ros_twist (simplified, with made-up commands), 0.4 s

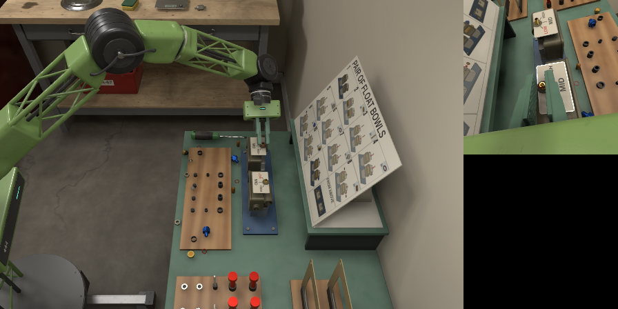R 998 30 1026, -11 -80 -58, -99 12 2, 14. Base. Camera 740 -722 1866, 14 65 -75, 98 -20 1

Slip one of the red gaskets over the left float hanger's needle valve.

twist: {linear: {x: 0.000, y: 0.001, z: -0.018}, angular: {x: 0.00, y: 0.00, z: 0.00}}
gripper: {position: 0.013}
cmd_vel: {linear: {x: 0.000, y: 0.000}, angular: {z: 0.000}}
